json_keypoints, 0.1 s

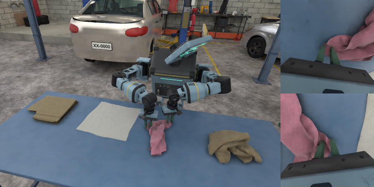R 575 -110 834, 0 1 -100, 0 -100 -1, 19. L 491 25 834, -1 -1 -100, 38 -92 0, 17. Base. Camera 1420 2 1588, -84 -17 -51, -21 98 2
{"right": {"points": [575.0, -110.4, 954.1, 574.6, -90.2, 834.2, 574.7, -129.4, 834.0]}, "left": {"points": [491.8, 25.5, 953.8, 498.2, 7.7, 833.9, 483.8, 42.2, 833.8]}, "base": [0.0, 0.0, 0.000]}

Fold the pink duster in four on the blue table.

{"right": {"points": [575.2, -109.7, 951.1, 574.5, -89.7, 831.1, 574.6, -128.7, 831.0]}, "left": {"points": [492.4, 25.6, 950.8, 498.2, 7.9, 830.8, 483.9, 42.3, 830.8]}, "base": [0.0, -0.1, 0.000]}
